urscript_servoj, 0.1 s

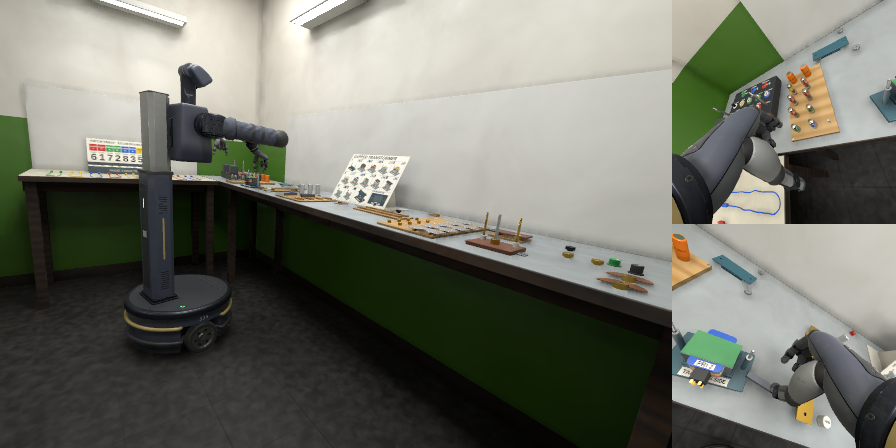R joints 85 20 -88 112 49 -95 106, 504 4 942, 2 13 -99, 97 -24 -2, 22, tips 15 21 124, 15 72 125, 6 44 74, -10 40 66, -21 39 60. L joints 67 90 -53 125 73 -75 45, 454 395 1027, 0 0 -100, -99 -15 0, 62, tips 15 5 125, 15 -99 126, 6 -44 74, -10 -40 66, -21 -39 60. Torso joints 651. Base. Camera -721 -1656 1025, 76 62 -19, 64 -76 8
servoj([1.4887, 0.3546, -1.5385, 1.9565, 0.8617, -1.6558, 1.8532]) # right
rq_move(197) # right
set_thumb([0.015, 0.021, 0.124]) # right
set_index([0.015, 0.072, 0.125]) # right
set_middle([0.006, 0.044, 0.074]) # right
set_ring([-0.010, 0.040, 0.066]) # right
set_little([-0.021, 0.039, 0.060]) # right
servoj([1.1780, 1.5671, -0.9284, 2.1741, 1.2661, -1.3064, 0.7847]) # left
rq_move(91) # left
set_thumb([0.015, 0.005, 0.125]) # left
set_index([0.015, -0.099, 0.126]) # left
set_middle([0.006, -0.044, 0.074]) # left
set_ring([-0.010, -0.040, 0.066]) # left
set_little([-0.021, -0.039, 0.060]) # left
set_torso([0.651])
set_base([0.000, 0.000, 0.0000])

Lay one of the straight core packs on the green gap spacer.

servoj([1.4167, 0.3440, -1.6112, 1.9347, 0.7685, -1.6317, 1.9325]) # right
servoj([1.1783, 1.5679, -0.9277, 2.1746, 1.2670, -1.3066, 0.7844]) # left
rq_move(92) # left
set_index([0.015, -0.099, 0.125]) # left
set_base([0.000, 0.000, 0.0003])
